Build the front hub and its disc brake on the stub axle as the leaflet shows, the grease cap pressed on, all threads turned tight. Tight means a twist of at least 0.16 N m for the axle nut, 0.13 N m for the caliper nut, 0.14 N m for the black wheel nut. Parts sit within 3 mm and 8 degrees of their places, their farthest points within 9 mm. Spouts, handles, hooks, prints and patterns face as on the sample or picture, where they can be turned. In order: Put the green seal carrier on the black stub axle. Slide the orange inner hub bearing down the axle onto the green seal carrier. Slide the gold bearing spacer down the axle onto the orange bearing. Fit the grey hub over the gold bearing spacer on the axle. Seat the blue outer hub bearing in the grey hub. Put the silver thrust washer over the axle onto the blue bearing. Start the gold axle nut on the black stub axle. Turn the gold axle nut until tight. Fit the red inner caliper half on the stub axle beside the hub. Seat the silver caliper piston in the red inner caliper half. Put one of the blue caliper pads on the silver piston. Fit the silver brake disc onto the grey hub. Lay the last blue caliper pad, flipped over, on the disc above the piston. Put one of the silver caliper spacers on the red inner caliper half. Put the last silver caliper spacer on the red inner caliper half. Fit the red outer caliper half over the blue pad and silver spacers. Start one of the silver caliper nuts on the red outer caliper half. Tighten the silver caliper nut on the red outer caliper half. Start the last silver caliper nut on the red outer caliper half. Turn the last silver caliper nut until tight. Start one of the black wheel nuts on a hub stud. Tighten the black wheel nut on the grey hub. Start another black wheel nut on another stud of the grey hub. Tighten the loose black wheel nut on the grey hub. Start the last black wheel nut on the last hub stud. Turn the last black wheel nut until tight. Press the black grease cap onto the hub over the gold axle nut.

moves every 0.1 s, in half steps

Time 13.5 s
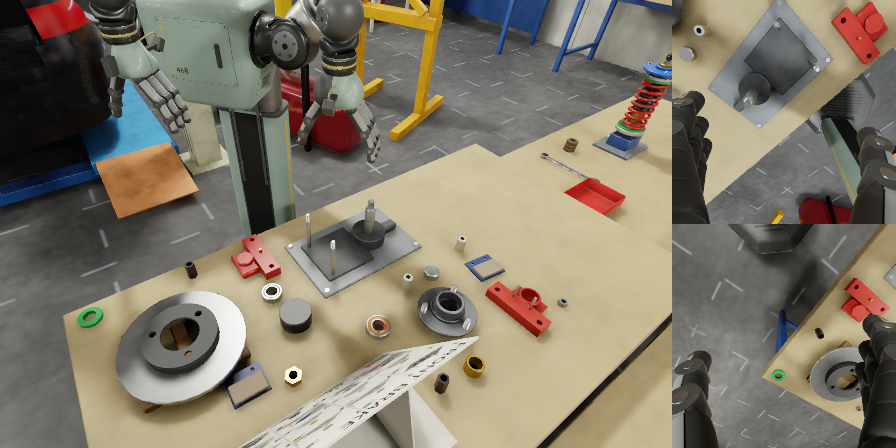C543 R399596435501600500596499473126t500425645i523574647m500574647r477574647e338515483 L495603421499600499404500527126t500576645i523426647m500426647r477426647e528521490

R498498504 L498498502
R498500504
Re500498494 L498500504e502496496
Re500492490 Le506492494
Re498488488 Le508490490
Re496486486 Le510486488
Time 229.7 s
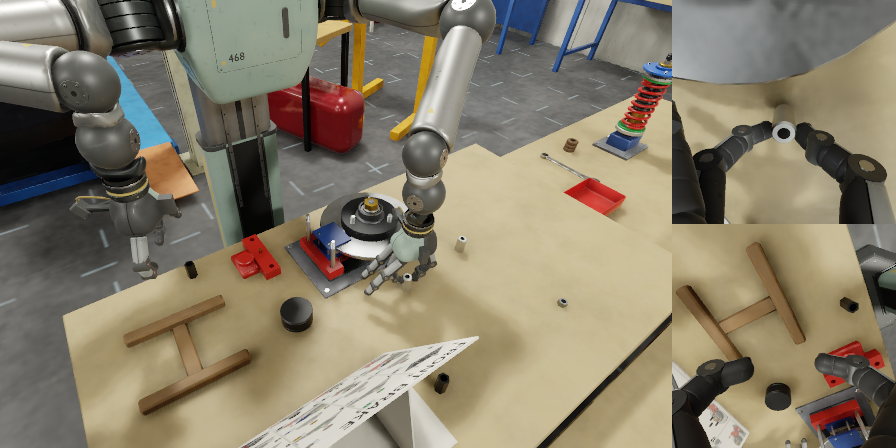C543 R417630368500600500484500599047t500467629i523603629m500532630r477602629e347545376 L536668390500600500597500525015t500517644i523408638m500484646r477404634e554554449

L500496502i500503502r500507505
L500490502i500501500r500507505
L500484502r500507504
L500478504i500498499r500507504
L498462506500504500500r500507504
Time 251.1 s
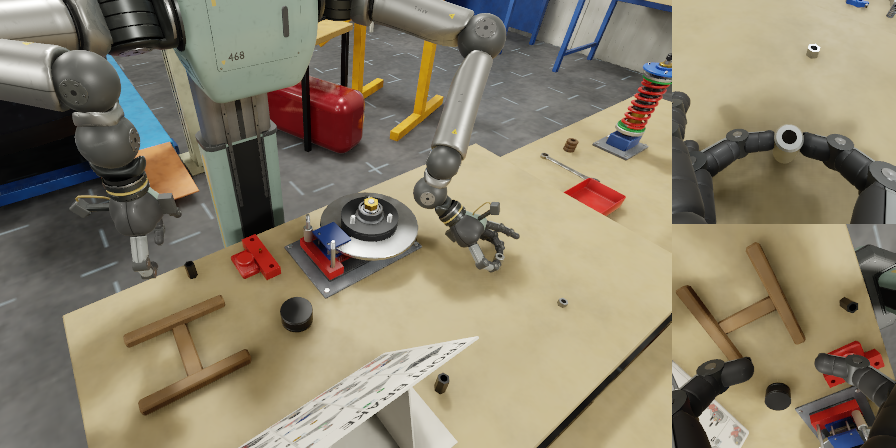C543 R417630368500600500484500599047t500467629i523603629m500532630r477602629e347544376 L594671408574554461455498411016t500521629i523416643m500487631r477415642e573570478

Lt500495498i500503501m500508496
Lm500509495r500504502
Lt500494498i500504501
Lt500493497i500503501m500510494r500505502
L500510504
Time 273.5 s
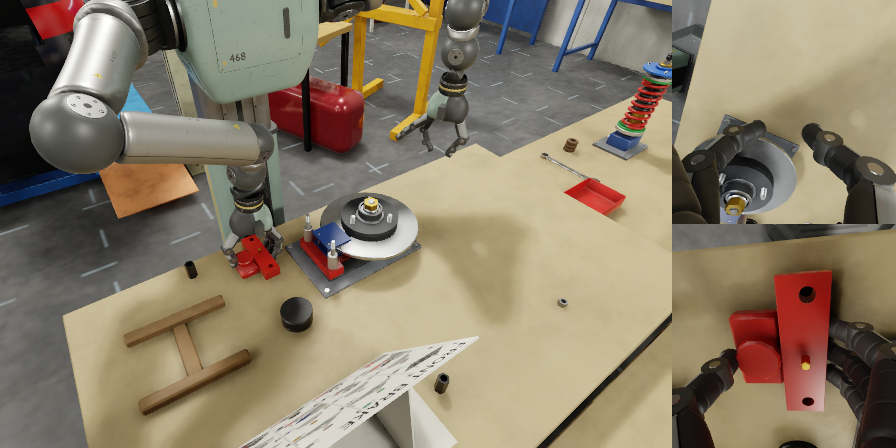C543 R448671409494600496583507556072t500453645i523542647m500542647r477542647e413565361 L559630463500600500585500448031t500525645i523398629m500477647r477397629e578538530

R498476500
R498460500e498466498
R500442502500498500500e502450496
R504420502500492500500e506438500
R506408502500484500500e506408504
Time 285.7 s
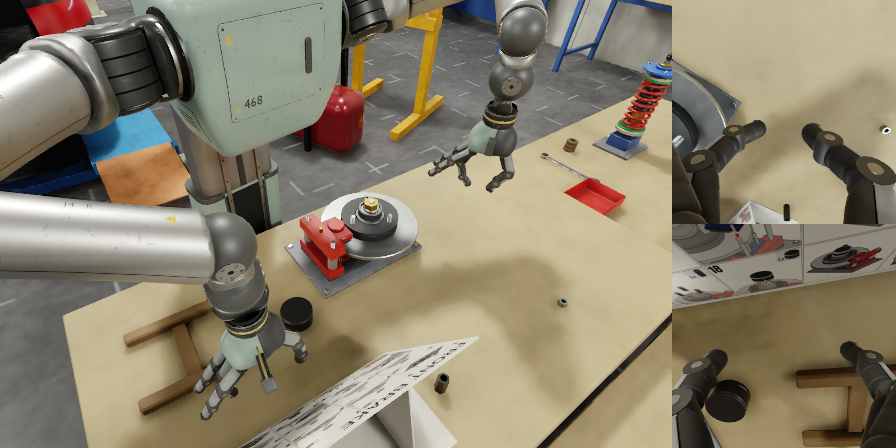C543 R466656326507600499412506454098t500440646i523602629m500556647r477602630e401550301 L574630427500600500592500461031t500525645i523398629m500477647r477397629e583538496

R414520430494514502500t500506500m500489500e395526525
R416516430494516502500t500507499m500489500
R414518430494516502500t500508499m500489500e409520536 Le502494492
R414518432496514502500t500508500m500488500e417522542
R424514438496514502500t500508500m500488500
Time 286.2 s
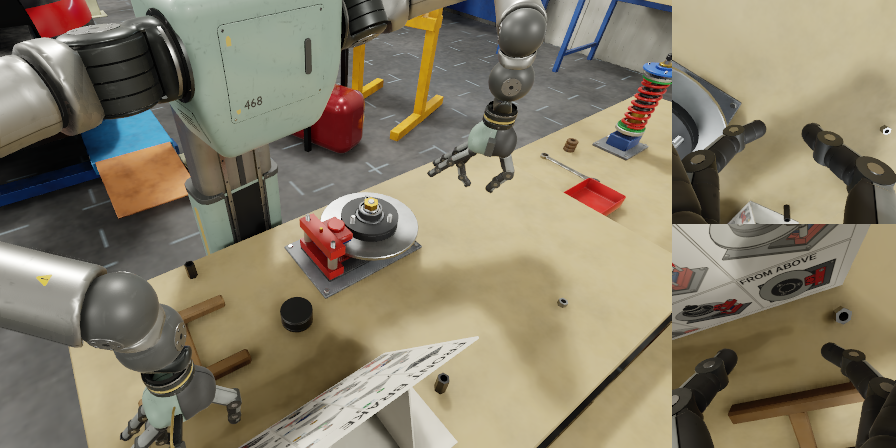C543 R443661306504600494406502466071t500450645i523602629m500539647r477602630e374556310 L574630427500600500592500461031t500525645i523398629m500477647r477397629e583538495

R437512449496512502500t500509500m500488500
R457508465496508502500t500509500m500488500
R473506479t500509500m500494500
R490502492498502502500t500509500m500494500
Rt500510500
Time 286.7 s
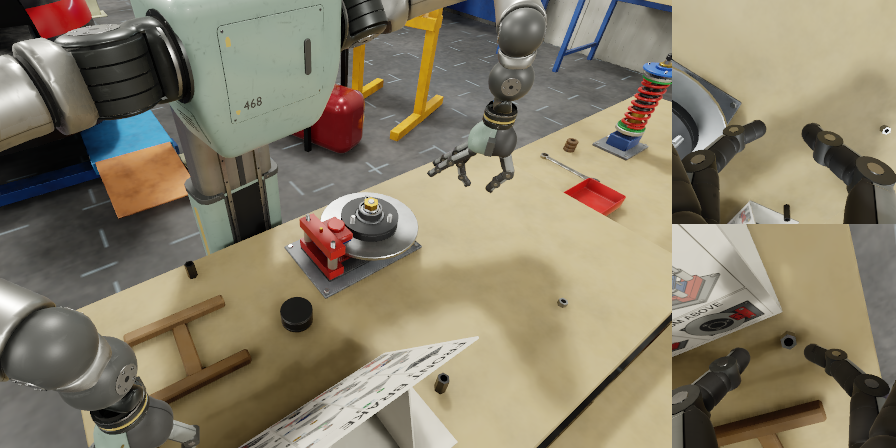C543 R432664297502600492404500473046t500462645i523602629m500525647r477602630e366557315 L574630427500600500592500461031t500525645i523398629m500477647r477397629e583538495

R500498502t500512500
Rt500512500
Rt500507498i500499501m500488496r500499500
Rt500502500i500501500m500499500r500501499
R500498502t500503500
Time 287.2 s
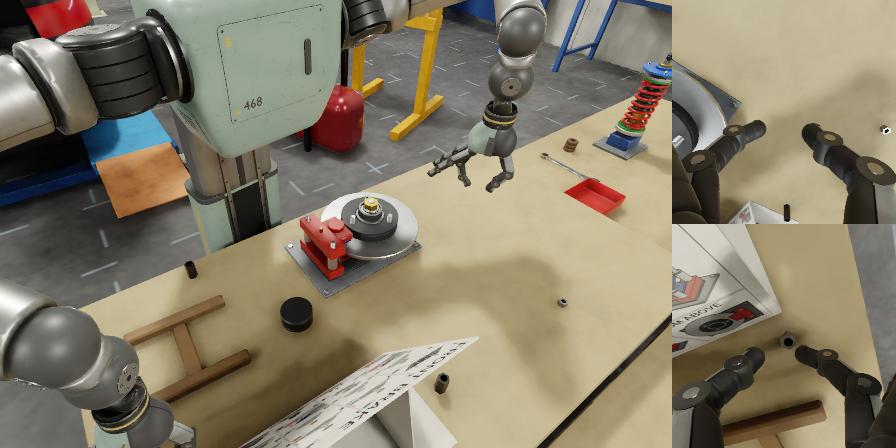C543 R432664297502600492404500473025t500474645i523602629m500517645r477600632e366557315 L574630427500600500592500461031t500525645i523398629m500477647r477397629e583538495

R502498502m500505501
Rr500503497
hold
R498498502i500502498m500501500
Rr500503497
R496502504500494498500
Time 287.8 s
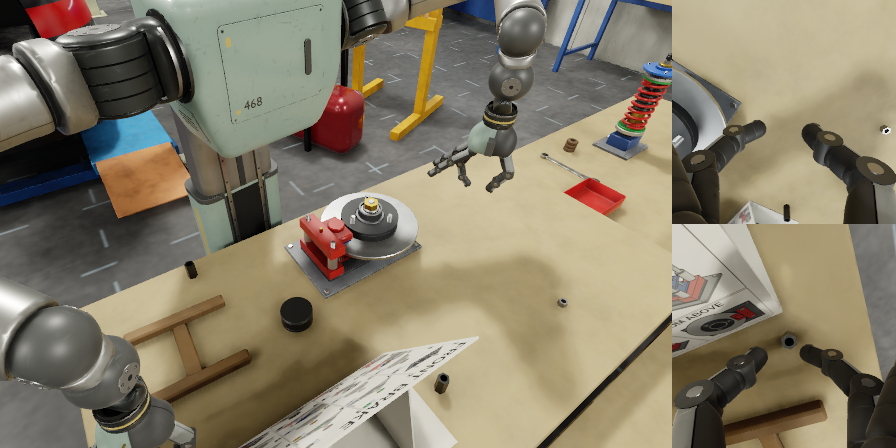C543 R432663297502600492404500473028t500476645i523601631m500522646r477600631e367557315 L574630427500600500592500461031t500525645i523398629m500477647r477397629e583538495

R492508506500482498500
R488516506500480500500
R490526504500486500500
R496532502500492500500
R500530502
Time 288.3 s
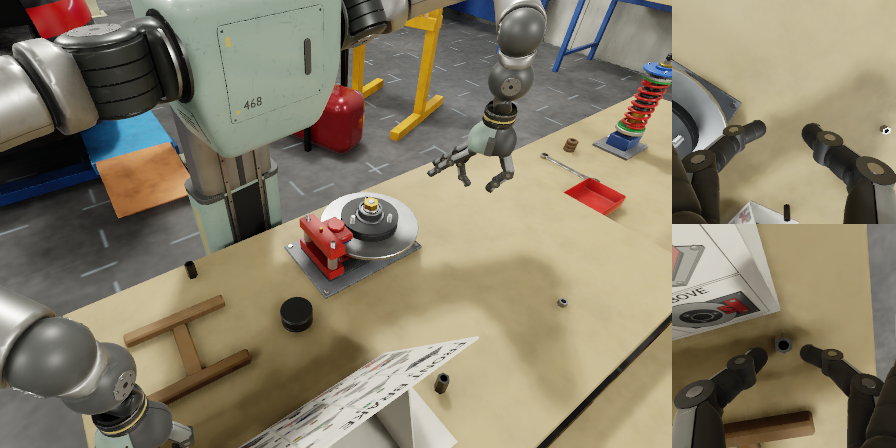C543 R431669298504600492408500461028t500476645i523601631m500522646r477600631e366559315 L574630427500600500592500461031t500525645i523398629m500477647r477397629e583538495

R500524502
R498518502
R498510504t500504500i500502498m500497500r500502498
R498504502t500507500m500494500
Rt500510500m500491500
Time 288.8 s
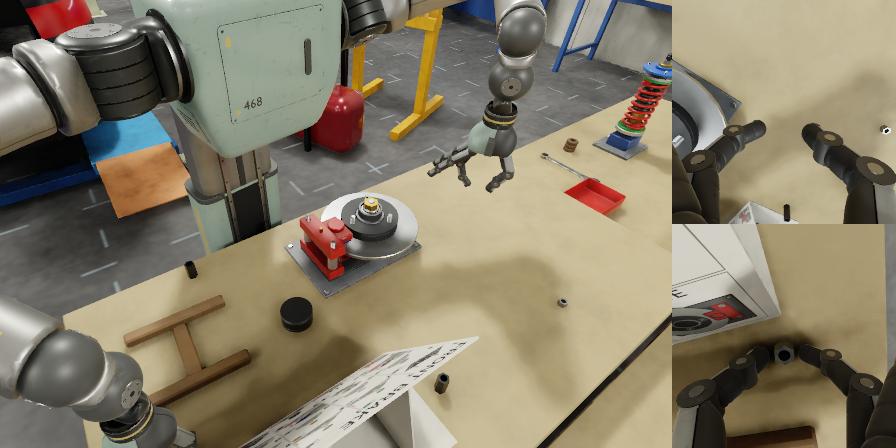C543 R431674298504600492408500460023t500479645i523601631m500519646r477600632e368559314 L574630427500600500592500461031t500525645i523398629m500477647r477397629e583538495

Rt500505500i500502498m500496500r500503497
Rt500505500m500495500
Rt500503499m500496499
Rt500507497i500499500m500489496r500501499
Rt500512495i500497503m500482492r500498502
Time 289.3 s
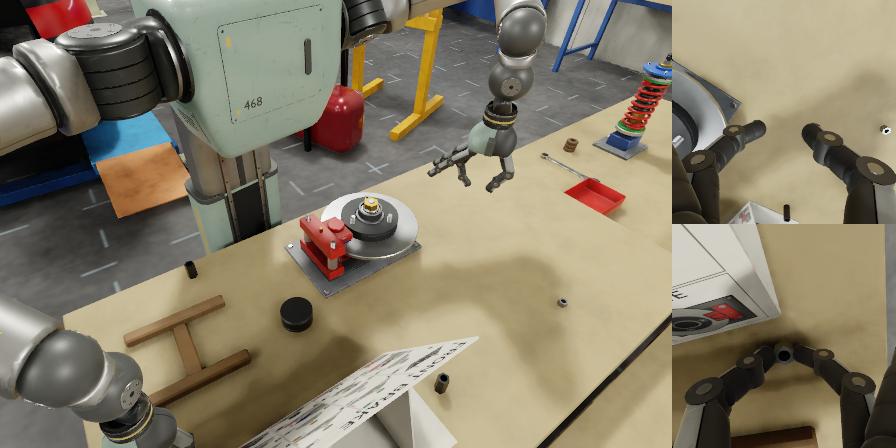C543 R431674298504600492408500460013t500484645i523598633m500515646r477598633e367559314 L574630427500600500592500461031t500525645i523398629m500477647r477397629e583538495

R498498502t500512494i500494505m500481491r500495504
R500492502t500513495i500494504m500481492r500494504
R500486502t500512495i500494504r500494504
R500482502i500495503r500494504
R504474508500494500500i500493504r500493504
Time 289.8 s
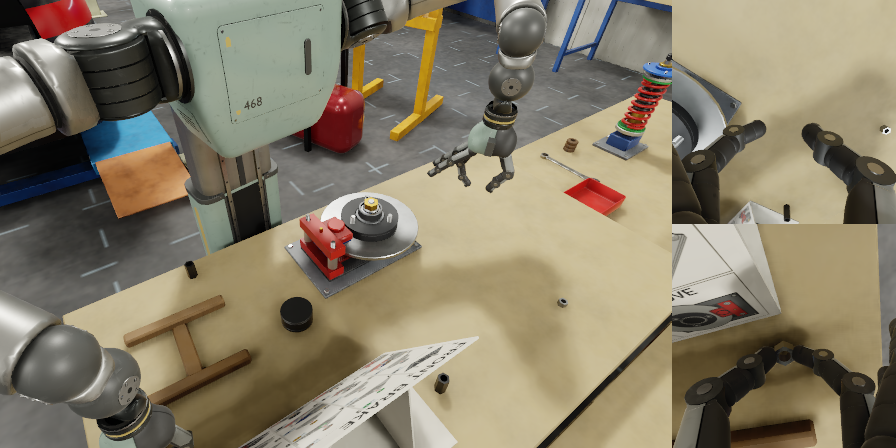C543 R431671298504600492408500460011t500485644i523590639m500514646r477590639e367559315 L574630427500600500592500461031t500525645i523398629m500477647r477397629e583538495

R514462516500488500500i500493504r500493504
R531460533500476500500i500493504r500494503
R549468553500462500500i500494503r500495503
R566472568500450500500r500495502
R576474578500442500500
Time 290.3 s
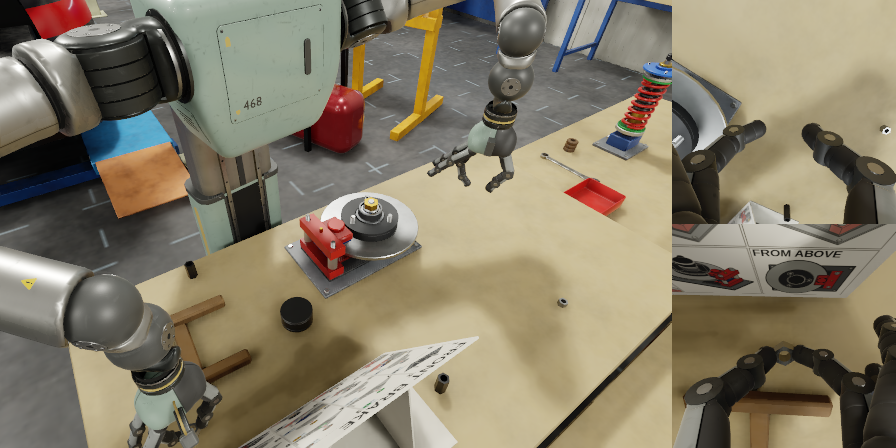C543 R443662311506600494427500432011t500485644i523581644m500514646r477580644e371558311 L574630427500600500592500461031t500525645i523398629m500477647r477397629e583538495

R578472582500438500500i500497501m500481491r500497501
R580472584500438500500
R576472586500438500500
R574472588500438500500
R570472592500436500500e627486475
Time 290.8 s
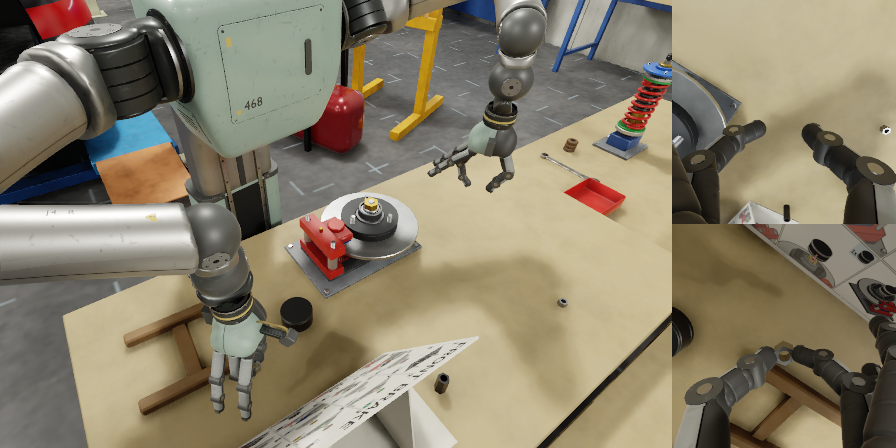C543 R465655335508600497477499403011t500485644i523578645m500514646r477579645e398556301 L574630427500600500592500461031t500525645i523398629m500477647r477397629e583538495

R566472596500436500500e636484485
R562472599500436500500e634486499
R556474601502438500500e634486509 Le500500496
R552474603502438500500e637482523
R549472605500436498500e641460539
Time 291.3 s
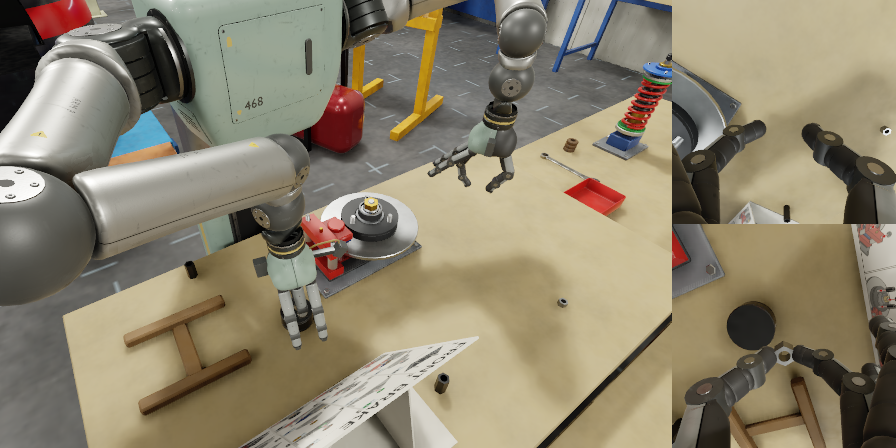C543 R481648362508600502536499407011t500485644i523578645m500514646r477579645e436552302 L575630427500600500592500461031t500525645i523398629m500477647r477397629e583538495

R545470609500436498500e639452553
R541472609500438500500e628468563
R539474605500440500500e610482563
R534476595502444500500e590486564
R528482581502454500500
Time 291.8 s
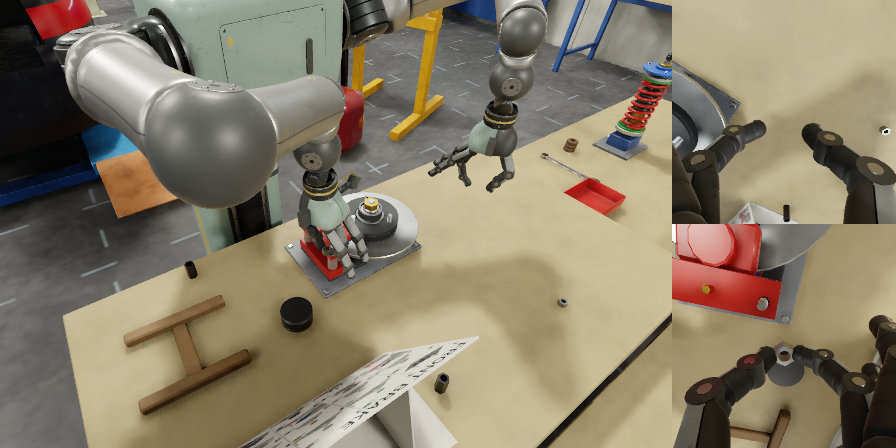C543 R492641390506600506580499440011t500485644i523578645m500514646r477579645e469543319 L575630427500600500592500461031t500525645i523398629m500477647r477397629e583538495

R522490566500464500500
R515500546500474498500
R507510524502486498500
R500510508502494500500
R498504500
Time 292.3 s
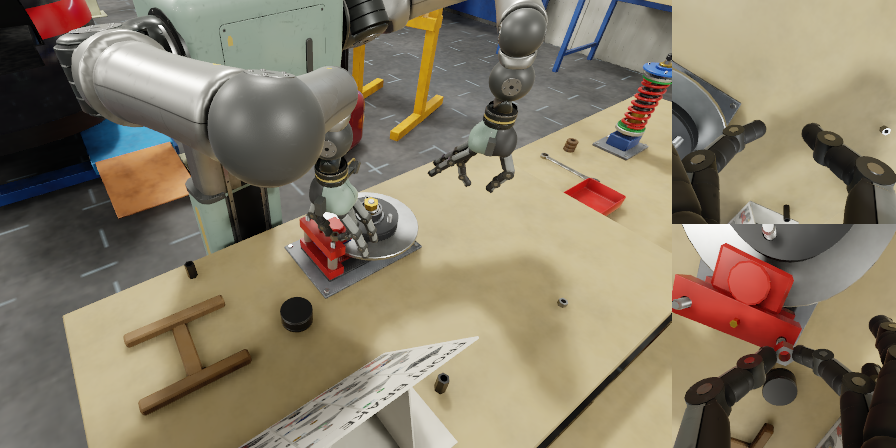C543 R496642399505600507589499455011t500485644i523578645m500514646r477579645e479544327 L575630427500600500592500461031t500525645i523398629m500477647r477397629e583538495

hold
hold
hold
hold
hold
R494500498
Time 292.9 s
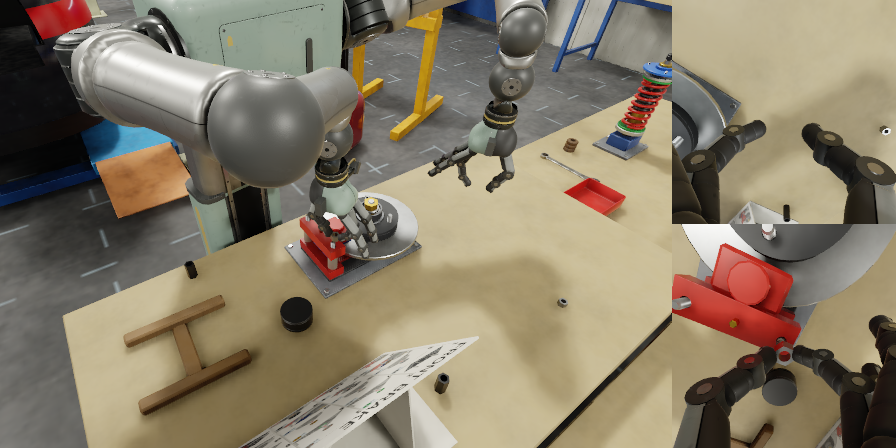C543 R496642399505600507589499455011t500485644i523578645m500514646r477579645e479544327 L575630427500600500592500461031t500525645i523398629m500477647r477397629e583538495

hold
hold
hold
R496502500
R492504502
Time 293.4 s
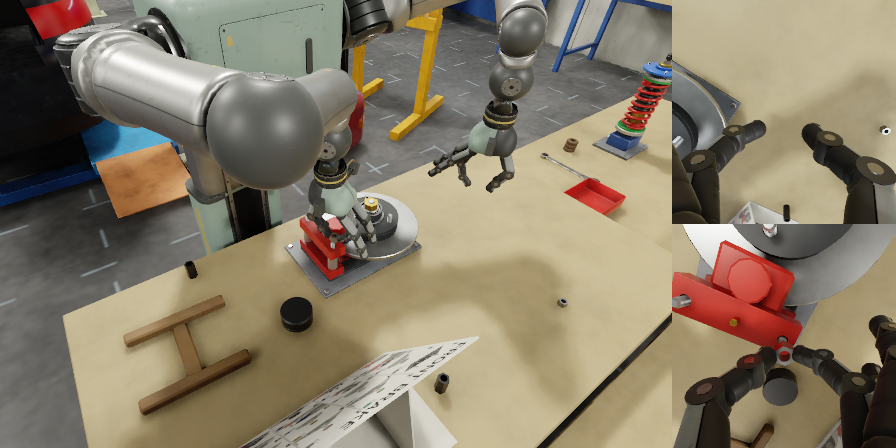C543 R495643399505600507589499455011t500485644i523578645m500514646r477579645e479544327 L575630427500600500592500461031t500525645i523398629m500477647r477397629e583538495

R492508502
R496512500
R498514500
R498514500
R496512500
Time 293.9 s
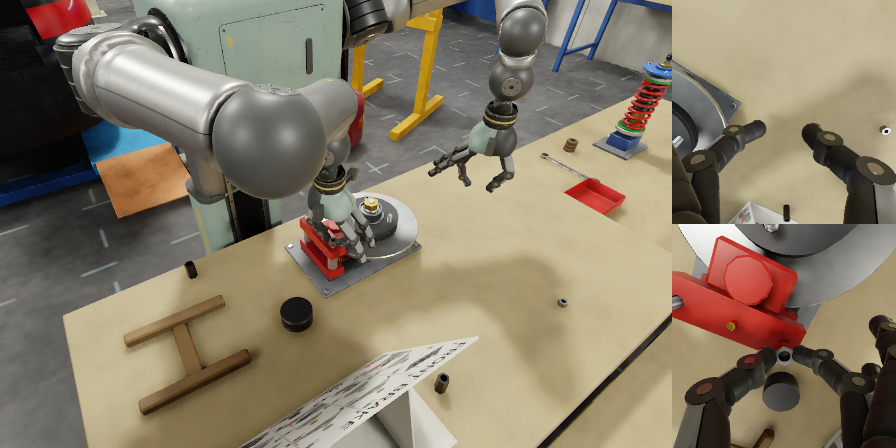C543 R495646399505600507589499455011t500485644i523578645m500514646r477579645e479547327 L575630427500600500592500461031t500525645i523398629m500477647r477397629e583538495

R496510502
R496506500
hold
hold
R498502500494546506500
R498500502488594512500e535482543
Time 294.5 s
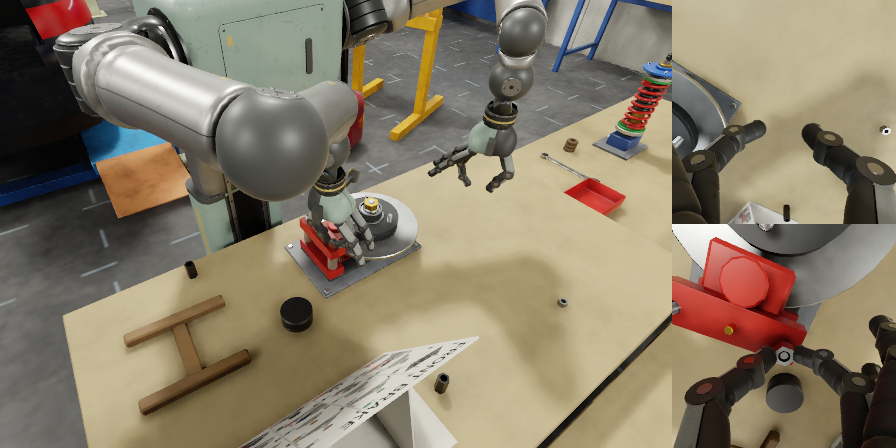C543 R495647399504600506582500443011t500485644i523578645m500514646r477579645e481548328 L574630427500600500592500461031t500525645i523398629m500477647r477397629e583538495

R498498502490612510500e529472539
R498500500496618504500e513484522
R496500498500618500500e502480508
R496500498500618500500
R496500500500618500500
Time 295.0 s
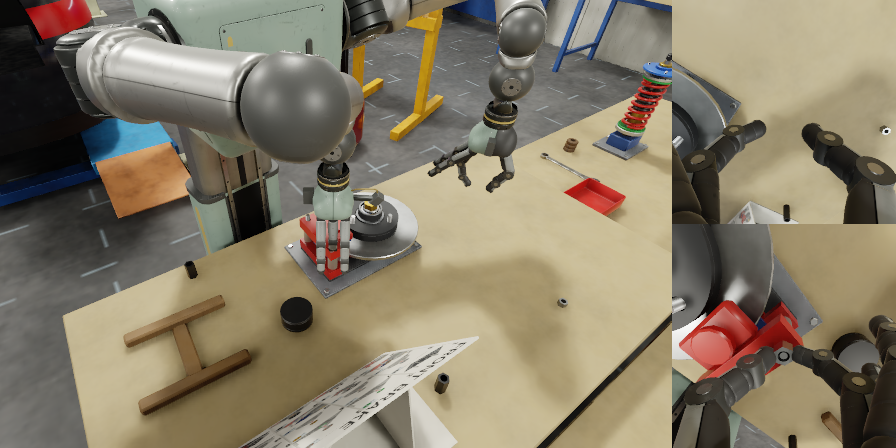C543 R495647399501600500500500400011t500484644i523578645m500514646r477579645e485543334 L575630427500600500592500461031t500525645i523398629m500477647r477397629e583538495

R496500500500618500500
R496500500500618500500e502488506
R496500500500618500500e502480508
R494500500498618498500
R496500500500618498500
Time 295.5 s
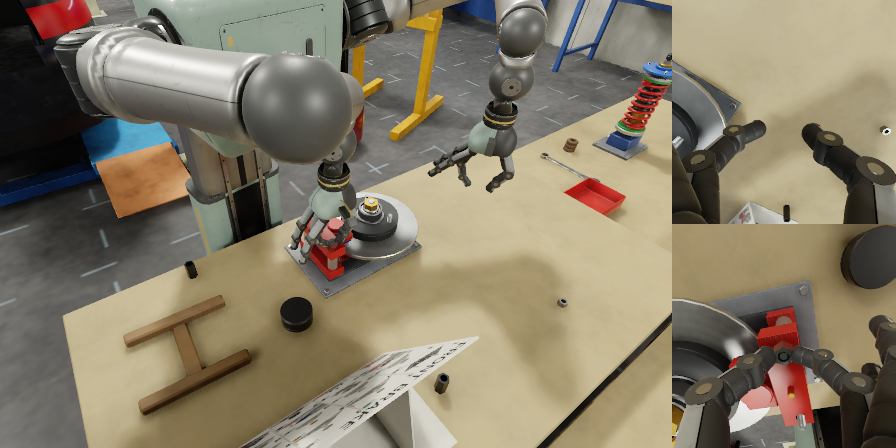C543 R495647399500600500406500465011t500484645i523578645m500513646r477579645e485543334 L575630427500600500592500461031t500525645i523398629m500477647r477397629e583538495

R496500500500616500500e502498504
R496500502500614500500t500510496m500485494r500499500e504484508
R496500502500586500500t500504499m500494498
R496500502500550500500t500499500m500501500r500501500
R496500500500524500500r500501500
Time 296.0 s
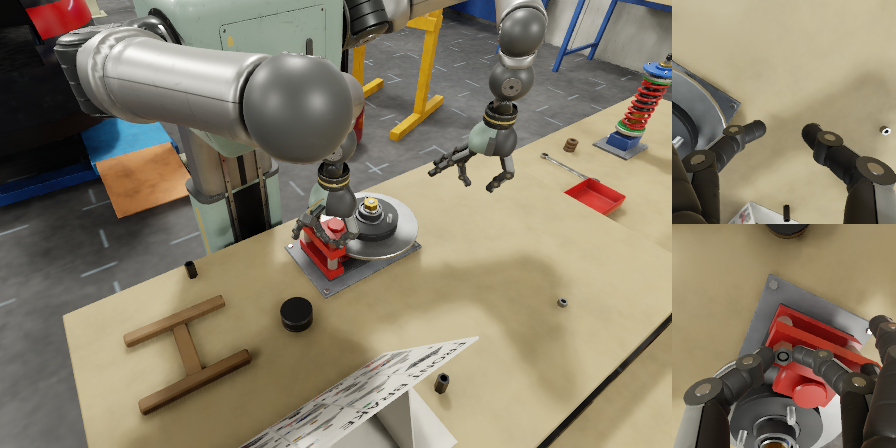C543 R495647399500600500412500548013t500483645i523578645m500514646r477578645e485543335 L575630427500600500592500461031t500525645i523398629m500477647r477397629e583538495

R496500500500502500500m500501500
R496498500500460500500t500500499m500501500
R496496500500420500500t500498500m500503500
R498494500500400500500t500494499i500507497m500505500r500507497e500476506
R498494502500396500500t500494500i500514493m500505501r500514492
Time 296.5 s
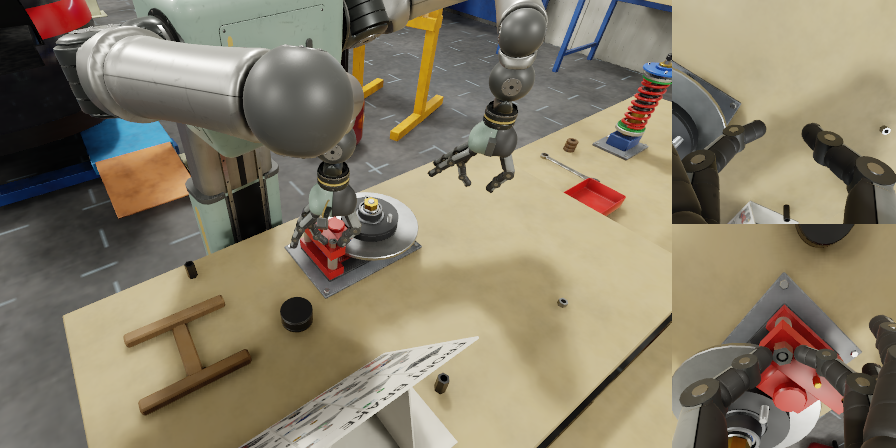C543 R494647399500600500400500504020t500480645i523579644m500517646r477580644e485540335 L575630427500600500592500461031t500525645i523398629m500477647r477397629e583538495

R496496500500394500500i500514492m500504501r500516490
R496498500502396500500t500498500i500513491r500515489
R498498498500394500500i500511492r500511492e500480506
R498498498500394500500i500509493m500501500r500507494
R498498500500396502500i500506495
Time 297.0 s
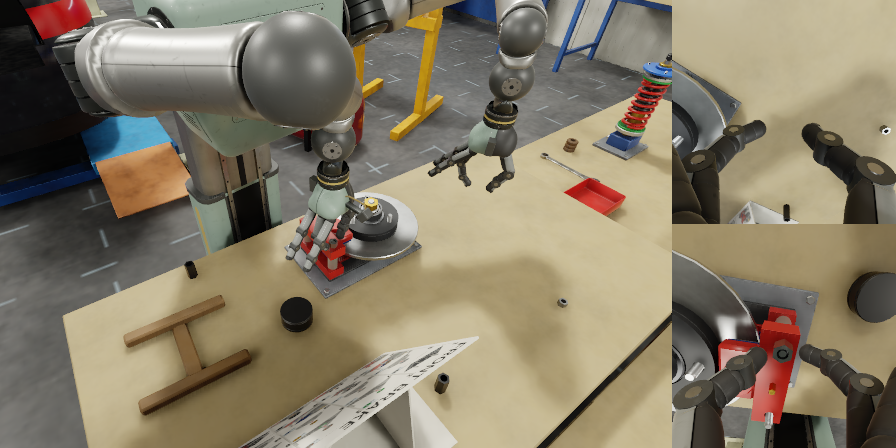C543 R495646399500600500441500419028t500476645i523600631m500521647r477602630e485535337 L575630427500600500592500461031t500525645i523398629m500477647r477397629e583537495

R496500502500396502500r500501499
R498498500500394500500i500503497r500504496e500478512
R498498500500394500500r500504496
R498500500500396500500r500504496
R496504500502396500500
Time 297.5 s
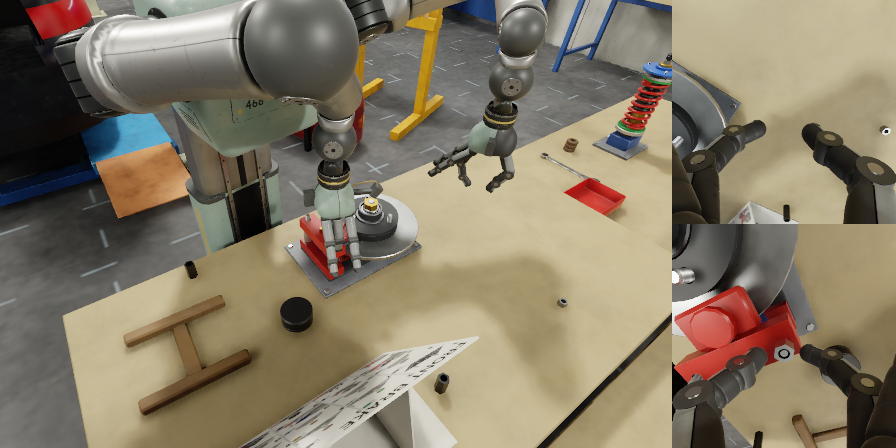C543 R495646399500600500535500406028t500476645i523600631m500522647r477600632e486531341 L575630427500600500592500461031t500525645i523398629m500477647r477397629e583538495

R498504498500396500500
R498502500500398500500t500501500i500502498m500498500r500503497e502482514
R498502502500422502500t500504500m500495500
R496500502500454500500t500508500m500495500
R496498500500478500500t500504500m500495500r500503497
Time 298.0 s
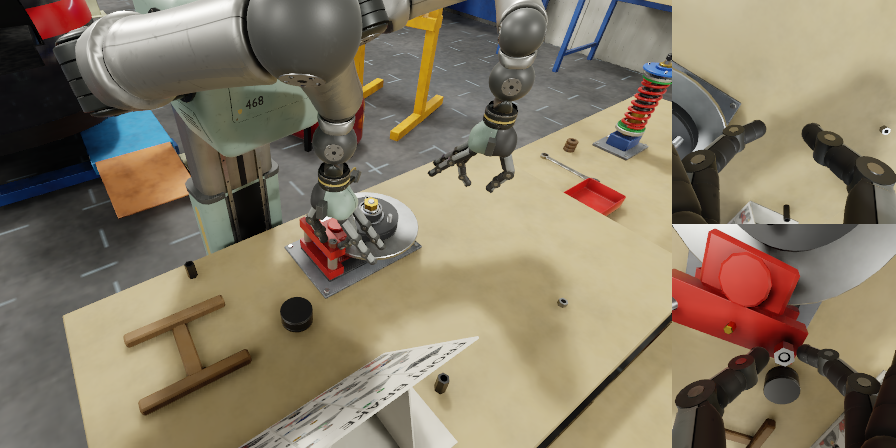C543 R495647399500600500590500457021t500479645i523600632m500518647r477599632e487527343 L575630427500600500592500461031t500525645i523398629m500477647r477397629e583538495

R496498498500492500500t500504500m500495500
R498500500t500504500
Rm500499500
Rt500501499m500495498
Rt500505498i500500499m500487495r500501499
Rt500510496i500497502m500481492r500498502
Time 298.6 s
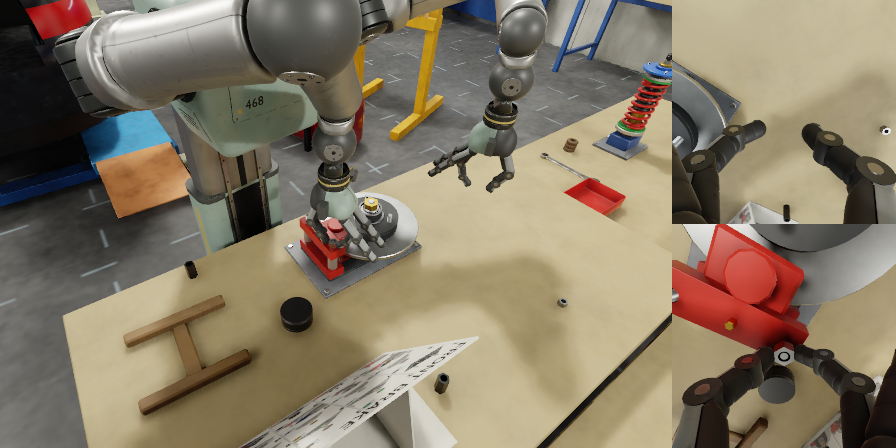C543 R495647399500600500592500461014t500483644i523599632m500515647r477598633e487527343 L575630427500600500592500461031t500525645i523398629m500477647r477397629e583538495

R496498502t500511495i500495504m500480491r500495504
Rt500512495i500495504r500494504
Rt500511496i500497502r500495504
Ri500498502r500495504
R496498502i500498501r500494504
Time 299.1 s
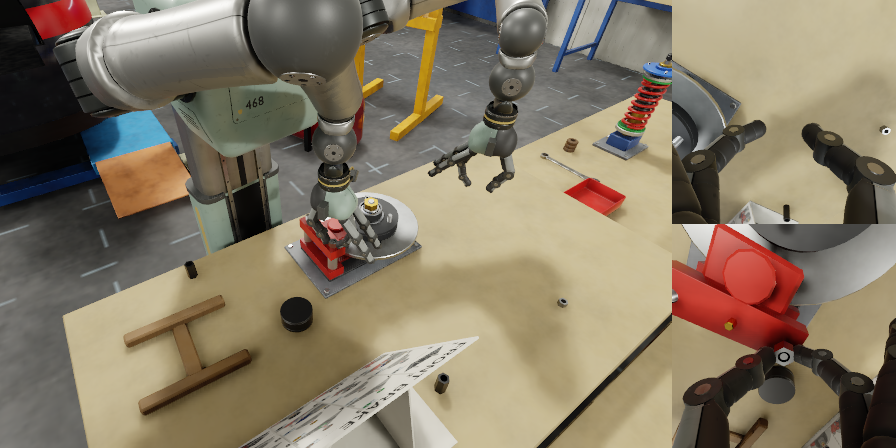C543 R495647399500600500592500460012t500484644i523591639m500514646r477591638e487527343 L575630427500600500592500461031t500525645i523398629m500477647r477397629e583538495

R496498502500522500500i500498501m500480491r500498502
R496498500500568500500
R498498500500604498500
R498498500500618498500r500500499
R496498500500618498500r500498501e498518486
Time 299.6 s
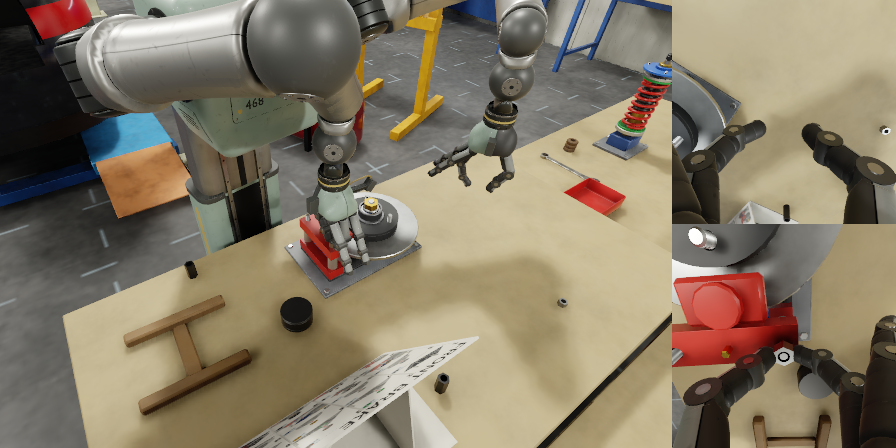C543 R495647399500600500548500412012t500484644i523584643m500513646r477588640e486531341 L575630427500600500592500461031t500525645i523398629m500477647r477397629e583538495

R496498500500618498500r500496502
R496498500500618500500r500494503
R496498500500618500500
R496498500500618498500r500496502
R496498500500618498500r500496502e498516492
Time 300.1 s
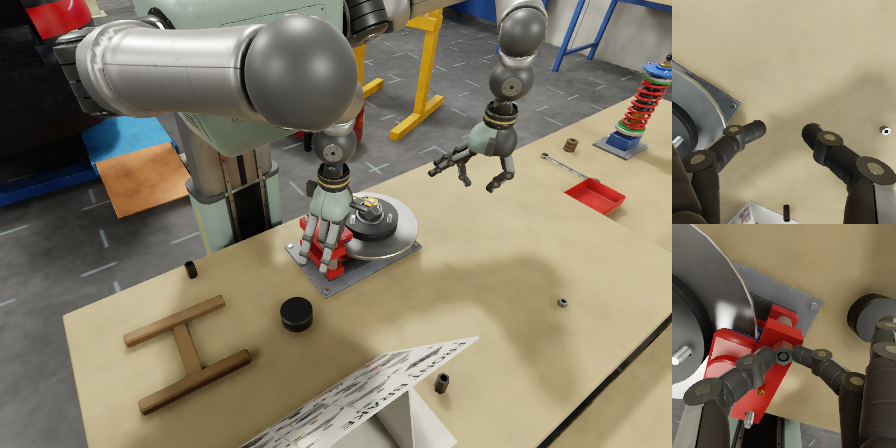C543 R495647399500600500444500417012t500484644i523584643m500513646r477582643e486537337 L575630427500600500592500461031t500525645i523398629m500477647r477397629e583538495

R496498502500618500500
R498498502500616500500
R498498500500620498500
R496498500498618498500
R496498502498602500500t500507498i500503498m500489496
